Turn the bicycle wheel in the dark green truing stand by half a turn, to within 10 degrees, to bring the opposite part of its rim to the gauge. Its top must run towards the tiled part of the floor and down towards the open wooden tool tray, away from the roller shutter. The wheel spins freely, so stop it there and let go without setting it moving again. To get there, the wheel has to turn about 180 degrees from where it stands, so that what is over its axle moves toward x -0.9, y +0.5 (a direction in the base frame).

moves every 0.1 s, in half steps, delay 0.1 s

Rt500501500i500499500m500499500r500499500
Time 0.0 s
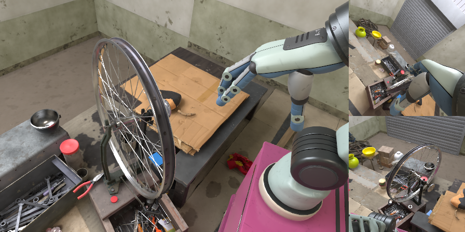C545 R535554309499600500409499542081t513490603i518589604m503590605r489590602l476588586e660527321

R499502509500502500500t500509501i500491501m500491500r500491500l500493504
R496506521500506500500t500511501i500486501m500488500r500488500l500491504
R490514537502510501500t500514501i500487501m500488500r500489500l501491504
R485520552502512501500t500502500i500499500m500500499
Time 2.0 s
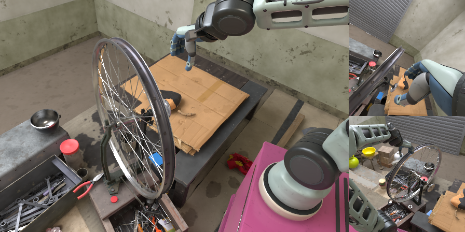C545 R512590394490599504450492586053t513507604i518572606m503572605r490573602l477574592e622515326

R483544594496512514500
R484544593496512514500
R483546594494512516500
R480548595493510517500
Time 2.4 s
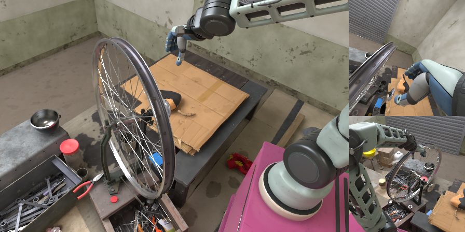C545 R509598412482598502458491590053t513507604i518572606m503572605r490573602l477574592e613514336

R477550593490508519500
R475552589488506521500
R471554584487504523500
R467556582485502523500
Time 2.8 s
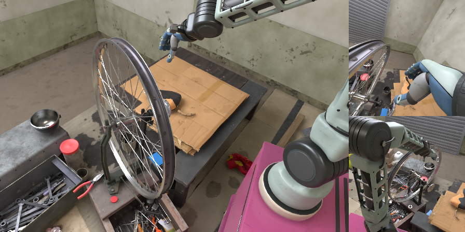C545 R503610432468595495464493593053t513507604i518572606m503572605r490573602l477574592e602514355

R463560581483500525500
R461562577484498528500
R458562571484496528500
R456564569483498529500
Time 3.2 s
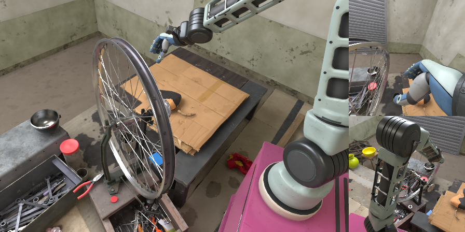C545 R492625450449584481464499593053t513507604i518572606m503572605r490573602l477574592e590521384

R455568568483498532500
R452570564483496532500
R452570562483494532500
R451572559482494534500
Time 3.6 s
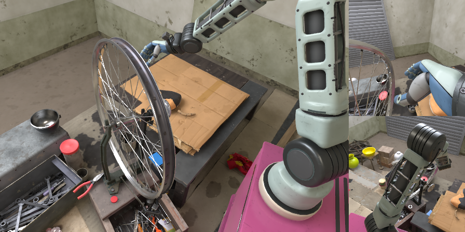C545 R482638463433569471462502592053t513507604i518572606m503572605r490573602l477574592e584531404

R453568553485494533500
R451570552485494533500
R449566548483494532500
R449568545482492534500
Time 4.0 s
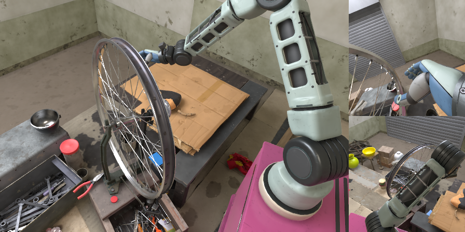C545 R470655476420543459456504590053t513507604i518572606m503572605r490573602l477574592e579559435

R447566540482492534500
R447564537483494532500e476630566
R443560532485494533500
R442562526485494533500
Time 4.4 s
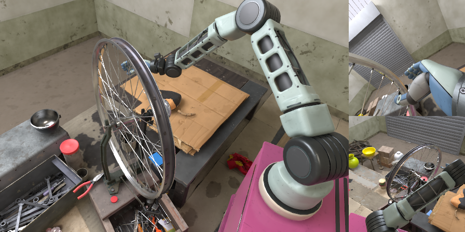C545 R459667483415521451450503587053t513507604i518572606m503572605r490573602l477574592e577580448

R448554521485494531500
R457540515488494526500
R465530510490496519500
R475520505493498514500
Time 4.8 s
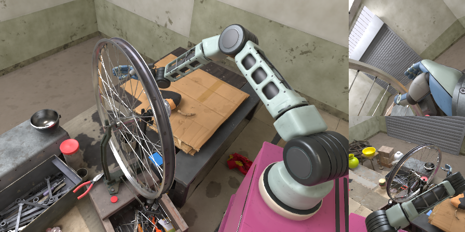C545 R449678488416497446446501584053t513507604i518572606m503572605r490573602l477574592e570608454

R487510501496500509500
R496502499
hold
hold
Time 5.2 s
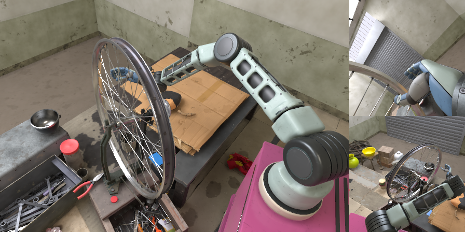C545 R446680488417491445445501584053t513507604i518572606m503572605r490573602l477574592e567616455

hold
hold
R501494498
R501492498
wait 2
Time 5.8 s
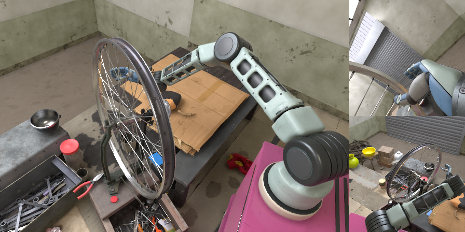C545 R446679488417491446445501584053t513507604i518572606m503572605r490573602l477574592e567616455

R498498496t500501500m500499500
R482502495t500505500i500496500m500495500r500495500l500495500
R462506492
R448508485502498501500t500505500i500496500m500495500r500495500
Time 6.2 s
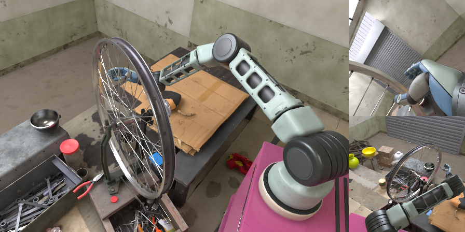C545 R442680488417491445445501584046t513510605i518569606m503568605r490569602l477570592e564618454

R446504481t500504500i500496500m500495500r500495500l500496500
R449502476t500504500i500495500m500495500r500495500l500496500
R459496475t500504500i500495500m500495500r500495500l500496500
R467496478t500504500i500494500m500495500r500495500l500496500
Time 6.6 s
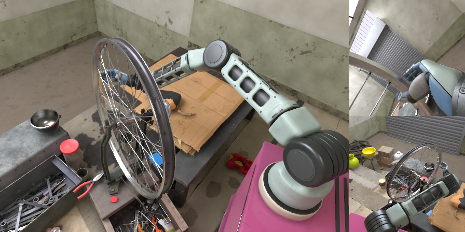C545 R432681484417491445444500583037t513514605i518565606m503563605r490564602l477566592e557622451

R477494485t500504500i500494500m500495500r500495500l500496500
R489494491t500504500i500494500m500495500r500495500l500496500
Rt500504500i500494500m500495500r500495500l500495500
R499496497t500504500i500493500m500495500r500495500l500495500
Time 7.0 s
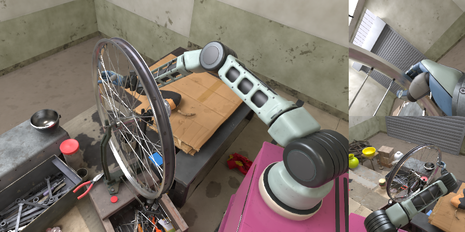C545 R428681481417491445445500583025t513519605i518557606m504556605r490557602l477560592e554623449

Rt500505500i500493500m500495500r500495500l500495500
Rt500505500i500493500m500495500r500494500l500495500
Rt500505500i500493500m500495500r500494500l500495500
Rt500505500i500493500m500495500r500494500l500494500
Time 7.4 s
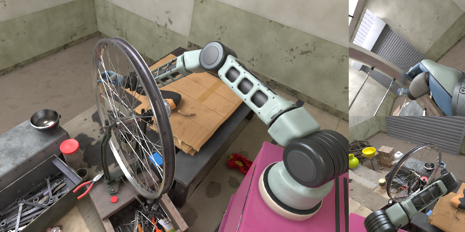C545 R428681481417491445444500583014t513524605i518550606m504551605r490551602l477555592e554623449

Rt500505500i500498499m500495500r500494500l500494500
Rt500505500m500494500r500494500l500494500
Rt500505500m500498500r500495500l501499500
Rt500503499i500495499m500498499r500498499l501498499
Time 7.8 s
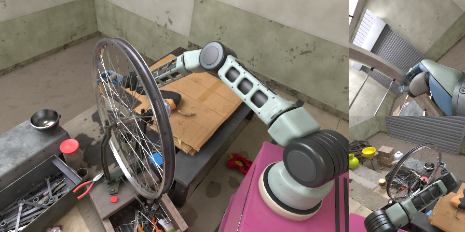C545 R428681481417491445444500583006t513529605i518548606m503546607r489545603l476549592e554623449

Rt500508497i500492499m500497498r500497498l501497499
Rt501514495i499490497m500495497r501496498l500498499
Rt501515494i499489496m500494497r501497499
hold
Rm501495498
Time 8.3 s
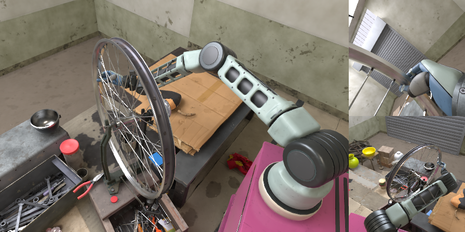C545 R427681481417491444444500583004t513530604i518547606m503546606r490545603l476549592e554623449

R502496497t501514495
R504484498504502501500
R507466497510502507500
R507446497515502510500
R511434495520502513500
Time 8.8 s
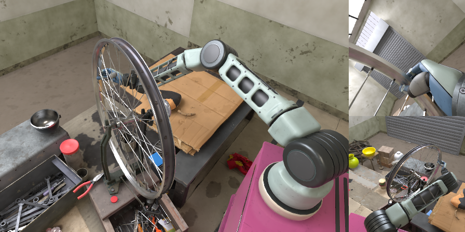C545 R428675481417491445445492583004t513530604i518547606m504546606r490545603l476549592e555620449

R516414491525502517500
R519402486530504520500
R523396479533504522500
R527400474533504522500
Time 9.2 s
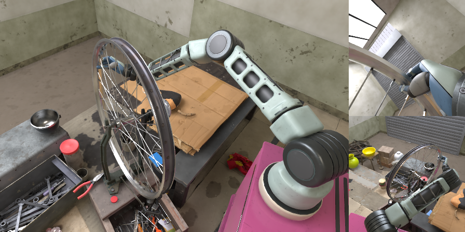C545 R432656479417492445450467580004t513530604i518546606m504546606r490545603l476549592e559609450

R531400468532504521500
R534404463531502523500
R539406456532502524500
R542414451533504522500i499493498m500496498r500497498l501499500
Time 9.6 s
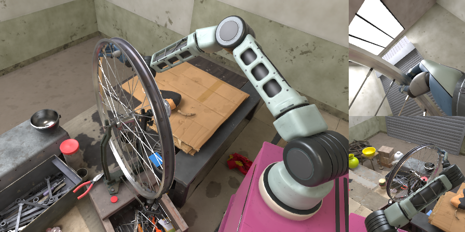C545 R439636472417492445459441570004t513529604i518546606m504545605r490544603l476549591e565596449

R545418443533504522500
R547424440532502521500
R549430437531502523500i499491497r500498499
R553434432532502524500
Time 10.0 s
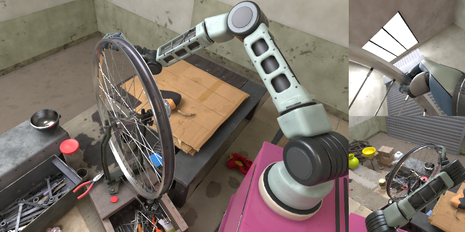C545 R447621461417492445470423556004t513529604i518546606m504545605r489544602l477549592e570585447

R552444429532504521500
R555448424532504521500
R556456422532502521500
R557462418532502524500
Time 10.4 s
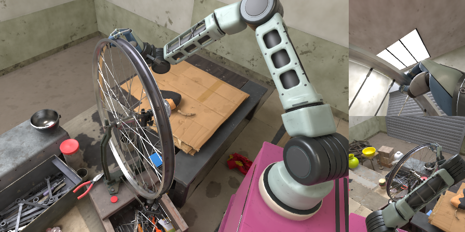C545 R459610445417492445485408536004t513528604i518546606m504545605r489544602l477548592e576573443

R558470416532502524500
R559478414532502521500
R559486412532502521500
R560492410533502522500t502516495i499492497m500497498l499500500
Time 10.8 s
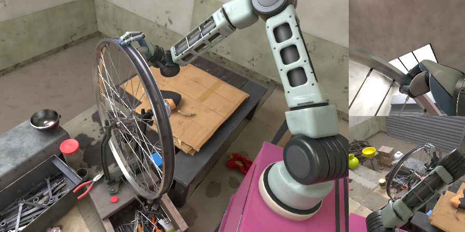C545 R473604425417492445503401510004t513529604i518546606m504545605r489544602l477548592e582560437

R557500413533502522500
R556508412532502524500
R556516412531502523500t502516494i499493497l501499500
R555522414532500521500
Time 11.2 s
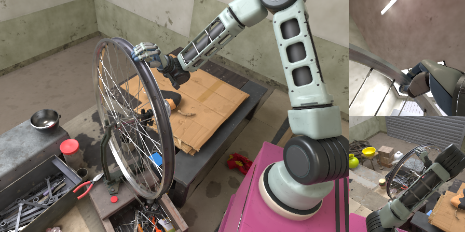C545 R486606406416491446520403485004t513528605i518545606m503545605r489544602l476548592e583554432

R552530414532500521500
R551536416533502522500
R549544419533502522500
R548550421533502522500
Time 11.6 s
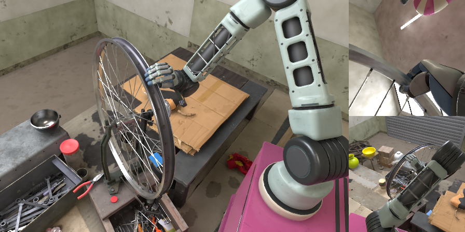C545 R495613390417492445532412465004t513528604i517545605m503545605r489544602l477548592e582552430

R544556423532502521500
R540562428532502521500
R537568433533502522500i500494498l499499500
R536574435534500520500
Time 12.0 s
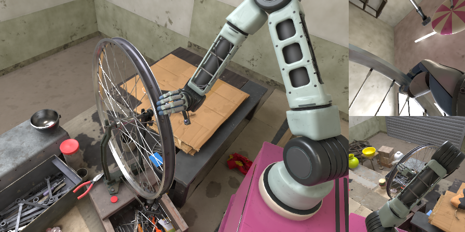C545 R505628373417491446545432442004t513528604i517545605m503545605r489544602l477548592e576556431

R533578440533502519500
R528582447532502521500
R525588452533502522500
R521592454534502520500
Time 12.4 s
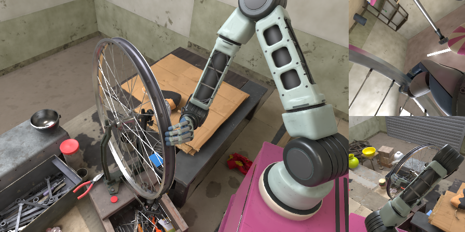C545 R510644363417491445552452429004t513528604i518545605m504545605r489543602l476548592e571562434

R515592462533502519500
R512596467533500519500m500498499l500498500
R509590475531500518500i500495498l501498500
R505578482527502518500
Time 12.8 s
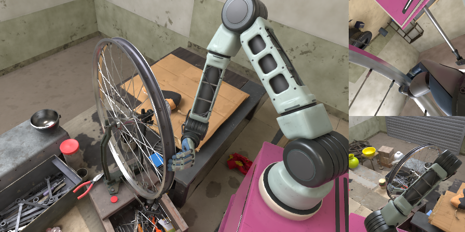C545 R513665355417491445556479420004t513527605i518545605m503544605r489543602l476547592e562575439

R502564489522502514500m500499500l501498499
R500554493518502509500
R498540496513500506500i499496499
R498526499509500504500l500499500
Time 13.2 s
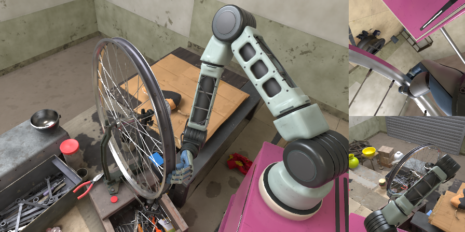C545 R513678353417491445555497417004t513527605i518544605m503544605r489543601l476546592e558586442

R498514499506500502500
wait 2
Ri500495498
R500498500t501513496i500496499
R501498498t500505499i500499500m500499500l500499500
Rt500499500i500501500m500501500r500501500l500501500
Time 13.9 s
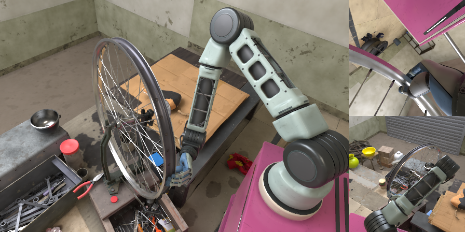C545 R513681353417491445556501417005t513527605i518545606m503544605r489543601l476546592e556588442

R501498498t500498500i500502500m500503500r500503500l500502500
R501498498t500498500i500504500m500505500r500504500l500504500
R501498496t500498499i500505500m500505500r500505500l500505500
Rt500491499i500514500m500512500r500511500l500515500
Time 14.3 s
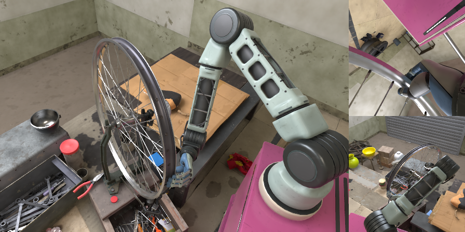C545 R513681353417491444556501417011t513523605i518547606m503547605r489545601l476548592e556588442

R502498497t500481498i500521499m500517500r500521501l501516500
Rt500475499i500522500m500525500r500525501l500521499
R502498497t500478500i500526500m500527501r500529500l500523496
Rt500483499i500521499m500521501r500520500l500519495
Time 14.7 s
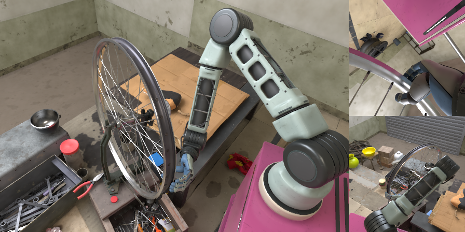C545 R513682352417492445556501417047t513506604i518567606m503565605r489565602l476566592e556589442

R507498500m500515500r500513499l501513495
R513498506i500505498m500508499r500507500l500507496
R523500513r500505500l500503498
R530500520
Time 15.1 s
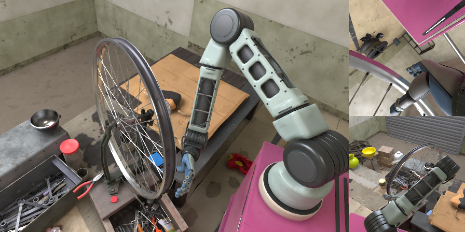C545 R515682353417492445556501417081t513490603i518588605m503588606r489587602l477586587e557588442

R539500528
R542498538
R541492546
R537488549
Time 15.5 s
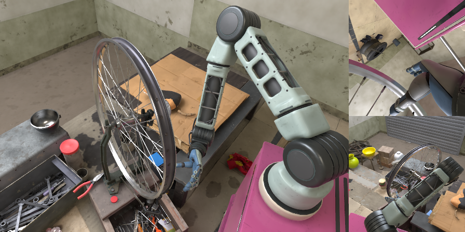C545 R523682359417492445555500417081t513489603i518585605m503590605r489590602l477585587e563587445

R530486546
R520486539
R513488528
R509490518
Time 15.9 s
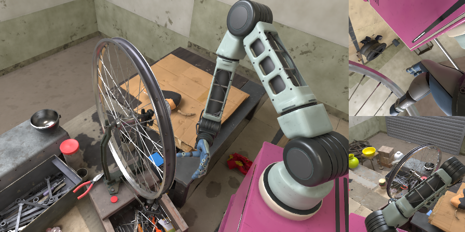C545 R529679369417492445556501417081t513489603i518585605m503590605r489590602l477585587e570581446

hold
R502498501
hold
hold
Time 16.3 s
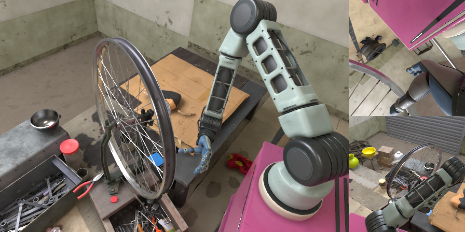C545 R530679372417492445556501417081t513489603i518585605m503590605r489590602l477585587e572580446

hold
hold
hold
R499500497
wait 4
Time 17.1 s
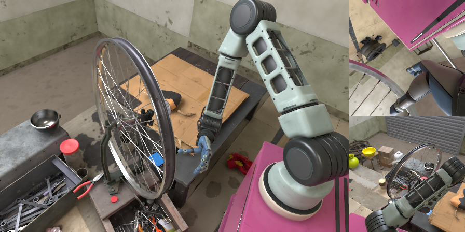C545 R530679372417492445556501417081t513489603i518585605m503590605r489590602l477585587e572580446

hold
hold
hold
hold
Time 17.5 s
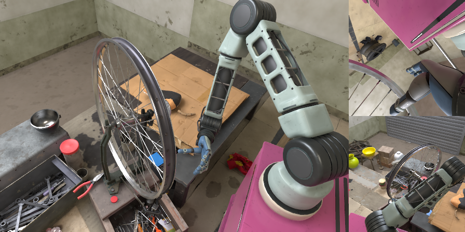C545 R530679372417492445556501417081t513489603i518585605m503590605r489590602l477585587e572580446

hold
hold
hold
hold
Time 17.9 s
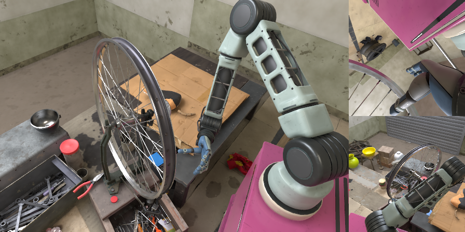C545 R530679372417492445556501417081t513489603i518585605m503590605r489590602l477585587e572580446

done
